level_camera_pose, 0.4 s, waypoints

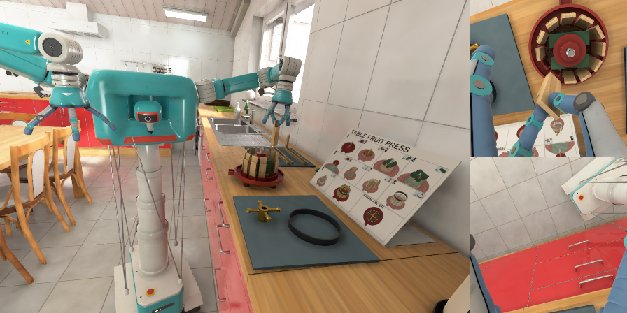R -431 171 597, 0 100 -1, 80 0 59, 126, tips 0 -95 108, 95 0 109, 0 95 109, -93 0 110. L 179 141 876, -11 99 -8, -65 -1 76, 2, tips 0 9 122, 76 0 122, 0 -7 123, -76 0 122. Base. Camera 416, 3 32 95, 100 -8 0
R392543399500600499580500559126t500500500i500500500m500500500r500500500 L545535469489599492435499576002t500500500i500500500m500500500r500500500 B500500500

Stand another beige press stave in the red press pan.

Rr498500498 L543548463488599494449499586000t500485490m500523484
